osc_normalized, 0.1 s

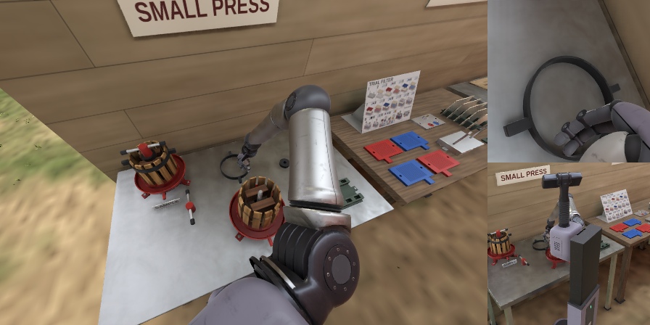R 453 -353 71, -37 -1 -93, 93 1 -37, 21, tips 13 23 104, 20 56 105, 6 56 105, -9 34 55. Base. Head -40 52. Camera 108 -51 711, 47 -39 -79, -64 -77 0

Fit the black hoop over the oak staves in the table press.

[0.013, 0.005, -0.031, 0.000, 0.000, 0.000, 0.49, 0.000, 0.000, 0.000, 0.000, 0.000, 0.000, 0.000, 0.000, 0.000, 0.000, 0.000, 0.000, 0.000, 0.000, 0.000, 0.000, 0.000]
